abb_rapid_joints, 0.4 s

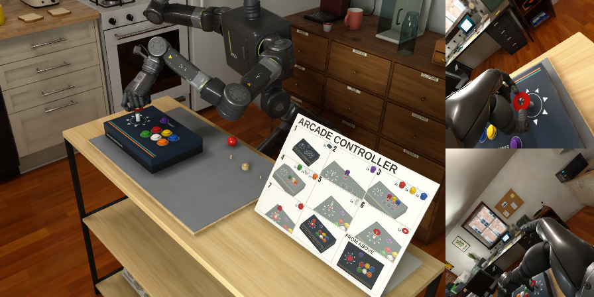R joints 94 52 -25 133 -116 70 -52, 396 -115 468, 34 94 -3, 93 -33 16, 96, tips 15 -12 123, 21 106 124, 4 106 125, -13 107 122, -28 104 102. L joints 85 31 -56 95 42 -105 63, 600 183 110, 0 1 -100, -94 -34 -1, 21, tips 17 -21 107, 17 -70 108, 6 -45 63, -10 -43 56, -22 -42 51. Torso joints 199. Camera 1039 1645 909, -39 -75 -54, -89 46 0
T_ROB_R: MoveAbsJ [94.4,51.9,-24.8,132.7,-115.8,70.2,-52.4], vmax, fine, tool0;
T_ROB_R: g_MoveTo 96.0;
T_ROB_R: Set_thumb [14.9,-12.0,123.1];
T_ROB_R: Set_index [21.1,105.6,124.2];
T_ROB_R: Set_middle [4.0,106.3,125.3];
T_ROB_R: Set_ring [-12.5,106.7,121.6];
T_ROB_R: Set_little [-28.1,104.4,102.2];
T_ROB_L: MoveAbsJ [84.9,31.2,-55.7,94.9,42.1,-104.8,63.0], vmax, fine, tool0;
T_ROB_L: g_MoveTo 20.9;
T_ROB_L: Set_thumb [16.5,-21.4,107.2];
T_ROB_L: Set_index [16.8,-69.9,108.2];
T_ROB_L: Set_middle [6.3,-44.8,62.9];
T_ROB_L: Set_ring [-10.4,-43.1,55.8];
T_ROB_L: Set_little [-21.9,-41.5,51.1];
Set_torso [199.5];

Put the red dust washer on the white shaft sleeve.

T_ROB_L: MoveAbsJ [76.1,37.2,-47.8,100.6,44.9,-93.9,68.0], vmax, fine, tool0;
T_ROB_L: g_MoveTo 5.9;
T_ROB_L: Set_thumb [16.6,-27.3,105.2];
T_ROB_L: Set_index [17.9,-62.0,105.4];
T_ROB_L: Set_middle [6.3,-44.8,62.8];
T_ROB_L: Set_ring [-10.1,-42.6,56.0];
T_ROB_L: Set_little [-21.5,-41.5,51.2];
